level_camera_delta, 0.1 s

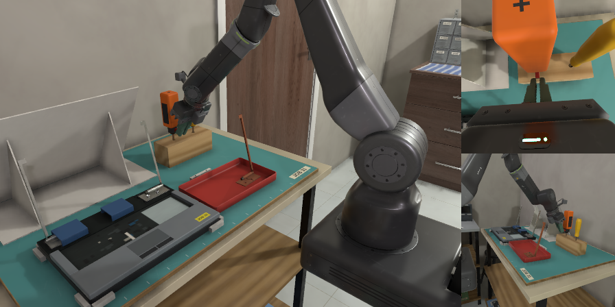R -154 400 1005, -39 85 35, 67 0 74, 7. Base. Camera 1325, 0 43 90, 100 1 0

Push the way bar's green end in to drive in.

R500500500500500500511 B500500500
